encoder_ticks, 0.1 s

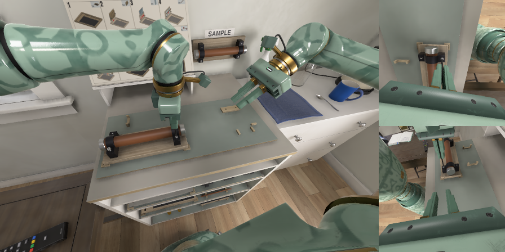R joints 83 83 -65 113 -72 86 -88, 421 -275 183, 2 75 -66, 100 -2 1, 20. L joints 116 -1 -98 85 -105 100 -54, 445 -79 135, 1 0 -100, -95 32 -1, 4. Torso joints 263. Base. Head -20 49. Camera 170 -27 444, 61 -22 -76, -34 -94 0
2994,2987,1305,3331,1228,3028,1044,20,3371,2032,932,3021,852,3182,1431,4,263,0,0,2048,1819,2610

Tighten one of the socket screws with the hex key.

2995,2987,1305,3332,1228,3027,1044,20,3359,2034,947,3023,829,3200,1741,0,263,0,0,2048,1819,2610
